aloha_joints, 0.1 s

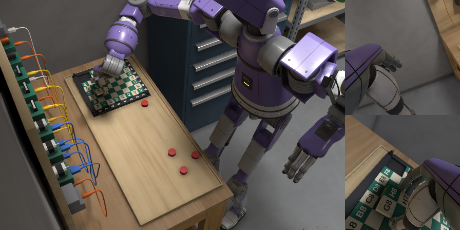R joints 80 71 -87 103 49 -97 138, 390 -457 65, 1 -1 -100, -17 -98 0, 51, tips 15 14 124, 24 79 125, 6 79 125, -10 43 56. L joints 84 108 -26 124 106 -85 24, 302 385 433, 0 0 -100, -100 0 0, 96, tips 15 12 123, 21 -106 124, 4 -106 125, -13 -107 122. Torso joints 497. Base. Camera 914 570 1260, -42 -47 -77, -76 65 2
[1.462, 1.889, -0.461, 2.159, 1.848, -1.489, 0.426, 1.00, 0.015, 0.012, 0.123, 0.021, -0.106, 0.124, 0.004, -0.106, 0.125, -0.013, -0.107, 0.122, 1.392, 1.245, -1.514, 1.805, 0.863, -1.695, 2.402, 0.53, 0.015, 0.014, 0.124, 0.024, 0.079, 0.125, 0.006, 0.079, 0.125, -0.010, 0.043, 0.056, 0.497, 0.000, 0.000, 0.000]

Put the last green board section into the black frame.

[1.461, 1.888, -0.461, 2.158, 1.847, -1.490, 0.426, 1.00, 0.015, 0.012, 0.123, 0.021, -0.106, 0.124, 0.004, -0.106, 0.125, -0.013, -0.107, 0.122, 1.375, 1.299, -1.487, 1.640, 0.863, -1.571, 2.249, 0.37, 0.017, 0.029, 0.122, 0.023, 0.072, 0.124, 0.006, 0.072, 0.123, -0.010, 0.042, 0.056, 0.497, 0.000, 0.000, 0.000]
